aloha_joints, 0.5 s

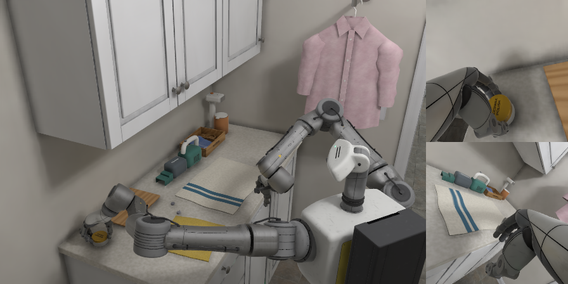R joints 123 22 -86 114 -105 98 -50, 451 81 121, 24 -6 -97, 94 -23 25, 54, tips 13 16 134, 25 86 135, 6 86 135, -11 86 131. L joints 62 96 -78 93 61 -64 97, 596 721 30, 9 -3 -100, -34 -94 0, 52, tips 13 -15 134, 25 -82 135, 7 -84 135, -11 -77 132. Torso joints 633. Base. Camera -727 807 1061, 82 -35 -45, -40 -92 -1
[1.078, 1.675, -1.368, 1.626, 1.064, -1.113, 1.700, 0.51, 0.013, -0.015, 0.134, 0.025, -0.082, 0.135, 0.007, -0.084, 0.135, -0.011, -0.077, 0.132, 2.138, 0.380, -1.505, 1.988, -1.827, 1.718, -0.879, 0.52, 0.013, 0.016, 0.134, 0.025, 0.086, 0.135, 0.006, 0.086, 0.135, -0.011, 0.086, 0.131, 0.633, 0.000, 0.000, 0.000]

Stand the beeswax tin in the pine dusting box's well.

[1.158, 1.707, -1.303, 1.644, 1.126, -1.234, 1.620, 0.37, 0.014, -0.034, 0.132, 0.024, -0.071, 0.134, 0.007, -0.077, 0.134, -0.011, -0.077, 0.132, 2.138, 0.380, -1.505, 1.989, -1.827, 1.718, -0.879, 0.52, 0.013, 0.016, 0.134, 0.025, 0.086, 0.135, 0.006, 0.086, 0.135, -0.011, 0.086, 0.132, 0.633, 0.000, 0.000, 0.000]
